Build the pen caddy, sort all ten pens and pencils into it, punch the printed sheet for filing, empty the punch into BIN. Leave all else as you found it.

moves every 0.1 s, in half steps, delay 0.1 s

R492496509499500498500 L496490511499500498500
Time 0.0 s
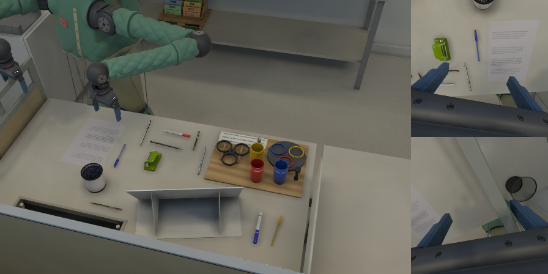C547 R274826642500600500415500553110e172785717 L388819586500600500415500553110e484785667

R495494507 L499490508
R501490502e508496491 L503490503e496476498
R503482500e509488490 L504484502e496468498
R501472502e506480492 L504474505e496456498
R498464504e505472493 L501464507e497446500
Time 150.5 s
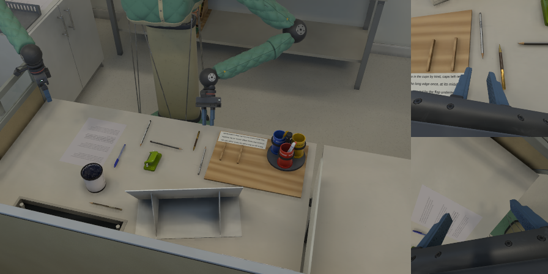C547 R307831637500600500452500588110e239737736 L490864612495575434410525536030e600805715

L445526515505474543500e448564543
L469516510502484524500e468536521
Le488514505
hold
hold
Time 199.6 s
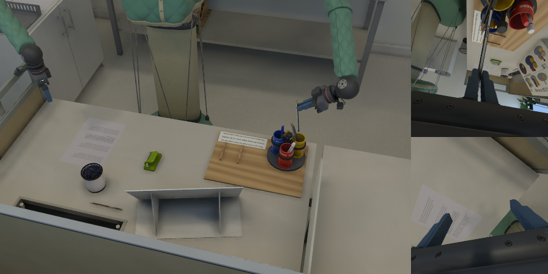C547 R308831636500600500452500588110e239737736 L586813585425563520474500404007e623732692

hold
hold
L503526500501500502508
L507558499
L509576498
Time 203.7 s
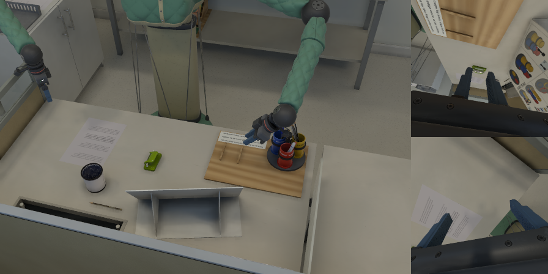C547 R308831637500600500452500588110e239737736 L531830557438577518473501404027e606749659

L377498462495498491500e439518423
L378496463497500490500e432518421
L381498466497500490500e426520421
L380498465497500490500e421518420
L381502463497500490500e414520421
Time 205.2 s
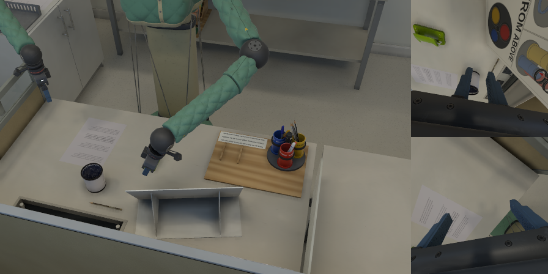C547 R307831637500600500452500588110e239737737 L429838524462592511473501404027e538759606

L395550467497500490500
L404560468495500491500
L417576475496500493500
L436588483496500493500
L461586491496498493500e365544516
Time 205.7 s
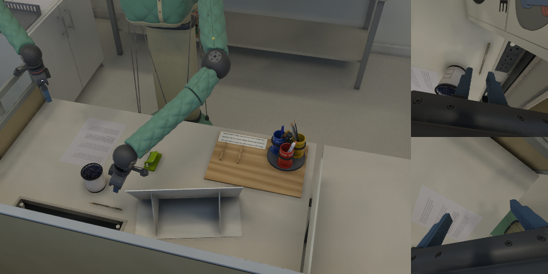C547 R307831637500600500452500588110e239737737 L401853514471595509473501404027e500765600

L488568495496498493500e396534519
L502538499e426524514
L504512505
hold
hold
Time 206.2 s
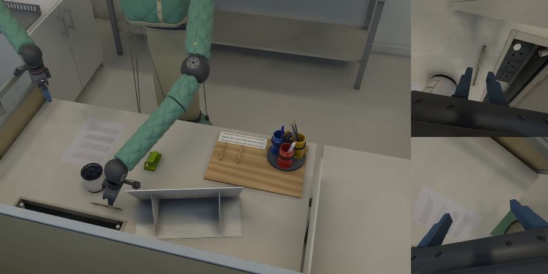C547 R307831637500600500452500588110e239737736 L395869512475597508474501404027e484771603

L504522502
L504548502
L504554505
L505542503498500501500
L504528505
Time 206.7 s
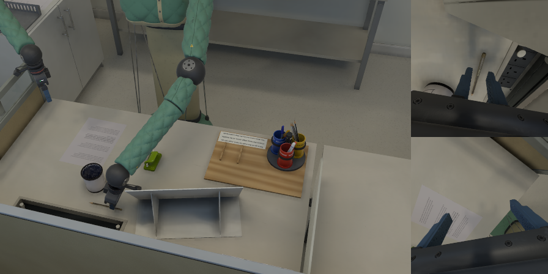C547 R307831637500600500452500588110e239737737 L395877512475597508474501404027e478776605

L505514503497500500473
L504502505
L504496505500500500500
hold
hold
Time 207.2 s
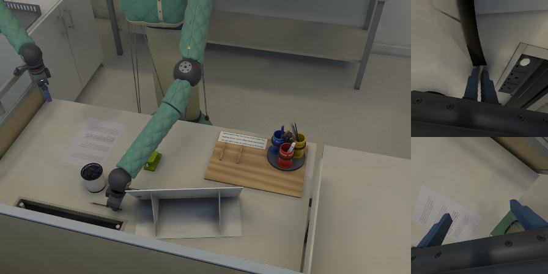C547 R307831637500600500452500588110e239737736 L396882512475596507473500404007e475779607

hold
hold
L504462505497506503500
L504428505497514505500
L508396504495524509500e540458480
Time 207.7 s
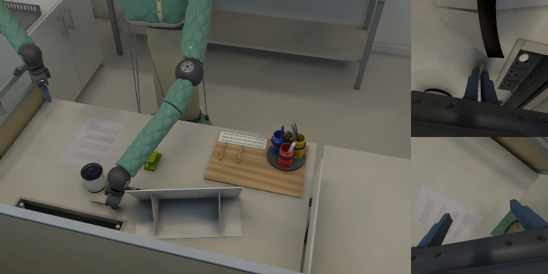C547 R307831636500600500452500588110e239737736 L395878512474596507470499405007e477778606

L509382508493534514500e549452478
L518372509492540515500e556454482
L524370514490542516500e562460487
L537372516488542517500e568464491
L548372520488542517500e576464497
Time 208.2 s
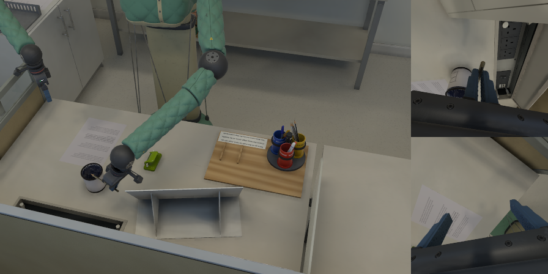C547 R307831637500600500452500588110e239737737 L399846514465593509441485420007e501765600

L560384525488540517500e577472501
L570388528487540519500e582476508
L581398532487540519500e589478517
L589408535484540518500
L597418539484540518500
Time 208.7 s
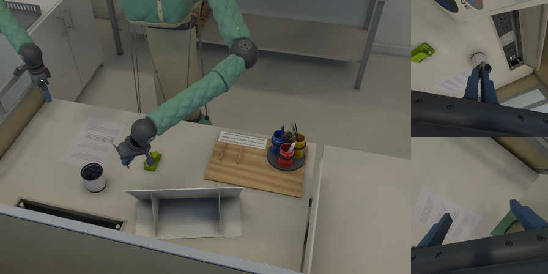C547 R307831637500600500452500588110e239737737 L417817521454588512421466450007e530755603

L604428541483540517500
L608440543481538518500e593498543
L612450545481538518500e593498550
L615458545481536518500e586506553
L619464547480536519500e587508561
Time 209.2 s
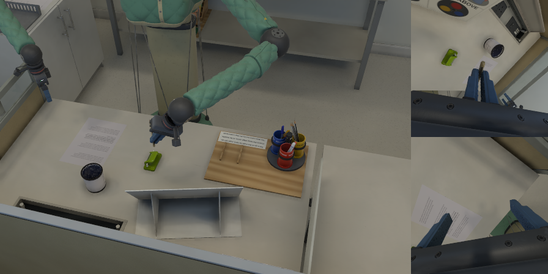C547 R307831637500600500452500588110e239737737 L445801532445582514416446488007e561752615

L622472547478536521500e584506563
L622478547478536521500e578506565
L619484547477534519500e571506566
L618488545477534519500e565502566
L622492547475534520500
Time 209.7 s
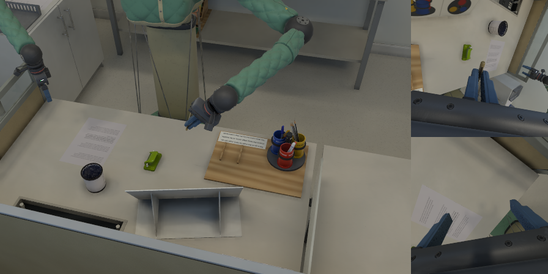C547 R307831637500600500452500588110e239737737 L478795545436575517430434527007e587752636

L619494547475532520500
L616498546474530519500
L616500546473530520500
L619500547473530520500e545486567
L616502546473528520500e539480559
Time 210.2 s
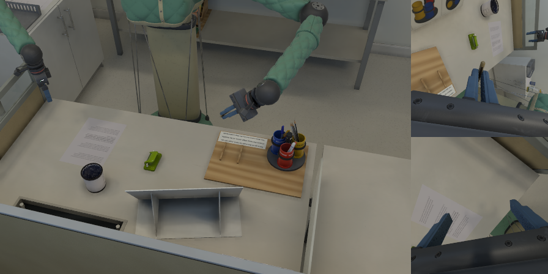C547 R307831637500600500452500588110e239737736 L511794557427566519456434561007e605750658

L618504545470528520500e534482557
L619508547468528521500e530484555
L616508546470528520500e524484548
L618512545470526520500e520480540
L612518545468524521500e516486531
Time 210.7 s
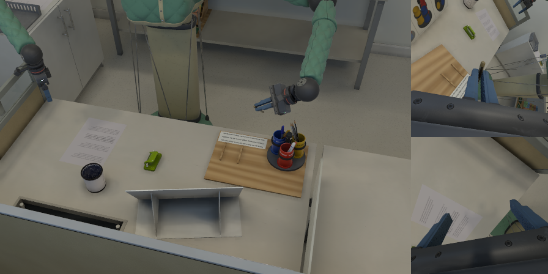C547 R308831637500600500452500588110e239737736 L544797569421557522487450586007e617743677

L611522543468524521500
L611528543468524521500
L608536540465522521500
L599550535465520521500
L588564531467520520500
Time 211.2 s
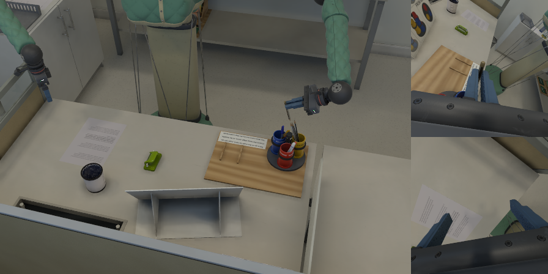C547 R308831637500600500452500588110e239737736 L572804579415547523512475596007e621738687

L561566520473516517500
L533558512479512512500
L511534507489506506500
L500510503496502501500
hold
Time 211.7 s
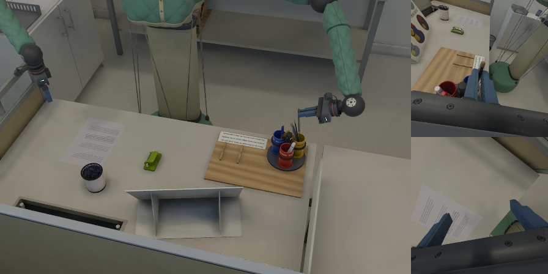C547 R308831636500600500452500588110e239737736 L587820583412540524526500597007e619746685

hold
L501526502500500500508
L504558499
L506576498e475552464
L509578498
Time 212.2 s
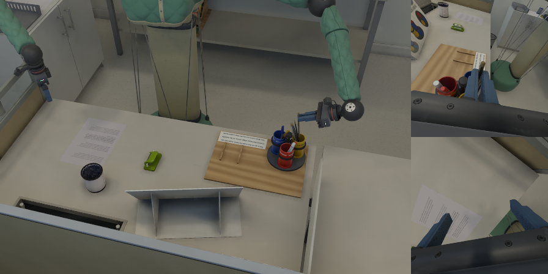C547 R308831637500600500452500588110e239737736 L588828583412540524526500596007e618750683

L509566498
L507556502
L504540502
L503530503
L503514503
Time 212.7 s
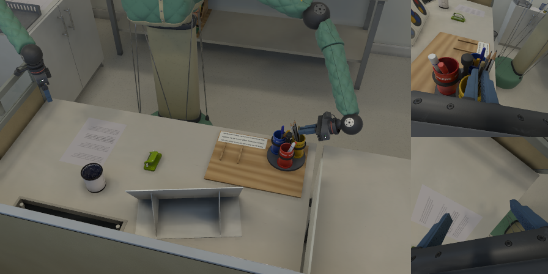C547 R308831637500600500452500588110e239737736 L591845582412540524526500596007e612761677

L498502501500500500512
hold
hold
hold
hold
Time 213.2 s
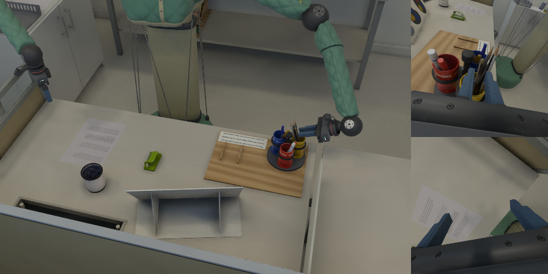C547 R308831637500600500452500588110e239737736 L591847582412540524526500596019e611762676

hold
L527482495
L555462488
L552428488e497482481
L533404493
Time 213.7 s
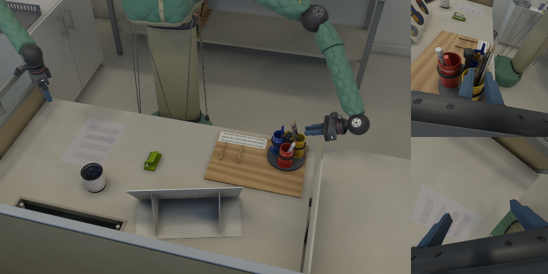C547 R308831636500600500452500588110e239737736 L598842580412540524526500596019e611763674

L517406499
L505426503
L500458503
L500484500500500500500
L497498500
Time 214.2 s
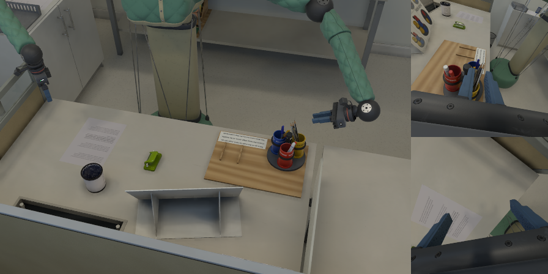C547 R307831637500600500452500588110e239737736 L602824579412540524526500596019e615753678

hold
hold
hold
L497494505
hold
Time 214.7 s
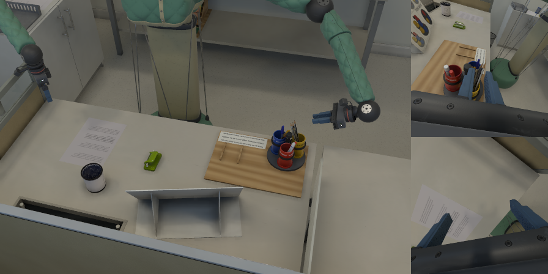C547 R308831636500600500452500588110e239737736 L602824579412540524526500596019e615753678

hold
hold
B502501504
B508505517
B517510533
L504500499 B524515547
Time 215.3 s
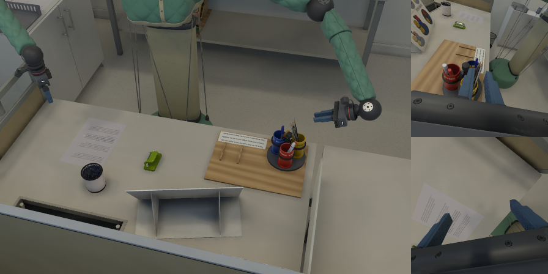C547 R309831635500600500451500587110e240737730 L603824580412540523525500597019e617753680

B529518557
B531520562
B531520564
B528518558
B524515548
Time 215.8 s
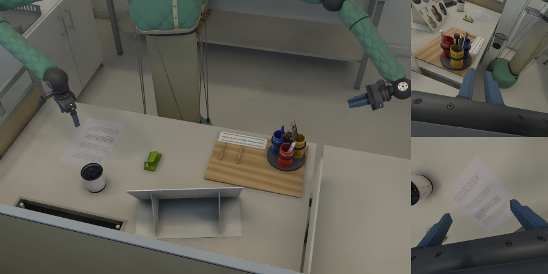C547 R349831591500600500433500574110e258737672 L648825604409540503503499600019e637753704

B517510534
B508505517
hold
hold
hold
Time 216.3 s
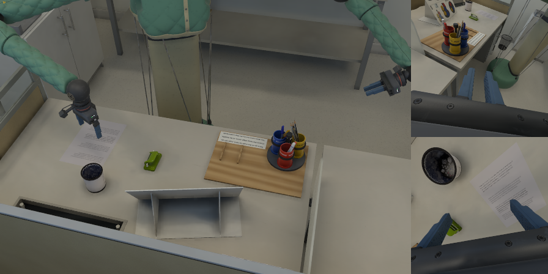C547 R369831576500600500425500567110e271737648 L666824620409540493493500600019e645751719

hold
hold
hold
hold
hold
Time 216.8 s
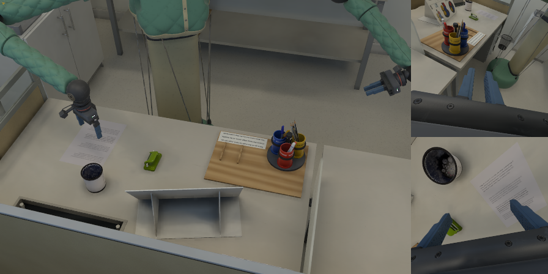C547 R370831575500600500425500566110e272737646 L666824620409540493493500600019e645753717

R504504483499522498463
R514510460499546496500
R518514446499558493500
R520514439499564493500
R521514438499570493500
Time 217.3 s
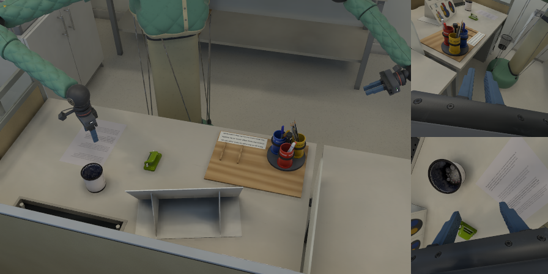C547 R372833568503600499447502585073e274739642 L666824620409540493493500600019e645753717

R521512438499570493500e530516452 L497496503
R517512439499570493500
R517510439501568492500
R520512439501568489500
R520514439502570490500
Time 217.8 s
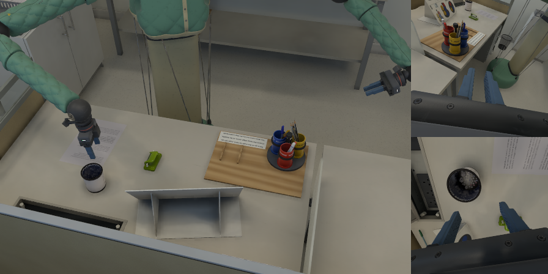C547 R378837550508600496511503599073e281744631 L666824620409540493493500600019e645753718

R521514438502570490500
R520514437504570489500
R520514437507570489500e541522456
R521512441507566489500
R521512438505568488500
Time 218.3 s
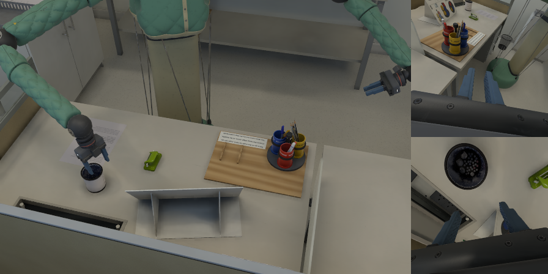C547 R384842533514599494570494571073e289750622 L666824620409540493493500600019e645753718

R520514439507568489500
R521514438508568488500
R521514441508568488500
R521514438510570487500e551526458
R523516440510566487500e552526459
